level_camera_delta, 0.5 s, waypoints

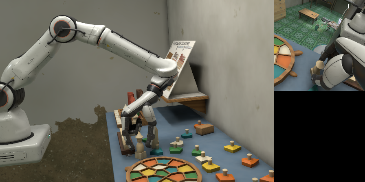R -18 380 1099, 4 96 -26, -99 0 -14, 21, tips 22 37 176, 22 97 178, 9 61 105, -14 57 93, -31 55 85. Base. Camera 433, -1 17 99, 100 8 0

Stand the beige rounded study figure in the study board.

R500500501500499500485t500511500i501488500m500501499r500501500l500500500
